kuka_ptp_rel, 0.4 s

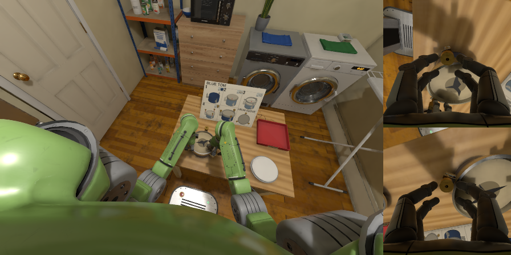R joints -23 -21 53 70 136 125 82, 417 -54 871, 0 0 -100, 22 98 0, 35, tips 19 -25 147, 18 25 146, -18 25 147, -18 -25 147. L joints -14 -20 40 85 48 -132 -105, 409 113 871, 0 0 -100, 98 21 0, 34, tips 18 25 147, 18 -25 147, -18 -24 146, -18 24 146. Torso joints 797. Base. Camera 98 18 1628, 49 13 -86, 26 -97 0

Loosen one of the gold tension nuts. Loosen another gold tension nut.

R: PTP_REL {A1 1.01, A2 0.86, A3 -6.58, A4 7.97, A5 -2.49, A6 3.94, A7 46.24}
R: GRIP(34.7)
L: PTP_REL {A1 -0.04, A2 -0.02, A3 -5.09, A4 6.43, A5 1.40, A6 -2.05, A7 -46.08}
L: GRIP(34.0)
